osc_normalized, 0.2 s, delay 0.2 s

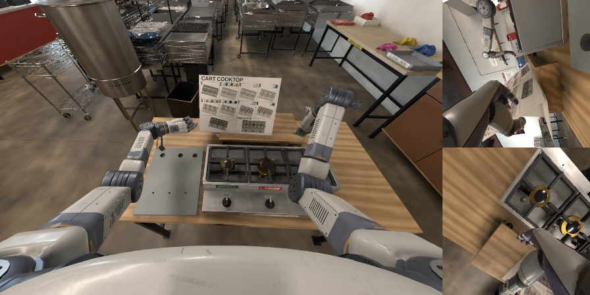R 668 -399 1042, 85 -3 -53, -53 2 -85, 96, tips 15 -12 123, 21 106 124, 4 106 126, -12 107 122, -28 104 102. L 730 159 966, 82 -48 -32, 41 88 -25, 18, tips 15 -24 124, 15 -70 125, 7 -43 74, -10 -40 66, -22 -39 60. Base. Head 0 52. Camera 125 0 1524, 62 0 -79, 0 -100 0

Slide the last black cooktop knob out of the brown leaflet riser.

[0.046, -0.051, -0.131, 0.001, 0.075, 0.001, -1.00, 0.000, 0.000, 0.000, 0.000, 0.000, 0.000, 0.000, 0.000, 0.000, 0.000, 0.000, 0.000, 0.000, 0.000, 0.000, 0.000, 0.000, 0.000, 0.000, 0.000, 0.000, 0.63, 0.000, 0.000, 0.000, 0.000, 0.000, 0.000, 0.000, 0.000, 0.000, 0.000, 0.000, 0.000, 0.000, 0.000, 0.000, 0.000, 0.000, 0.000, 0.000, 0.000]
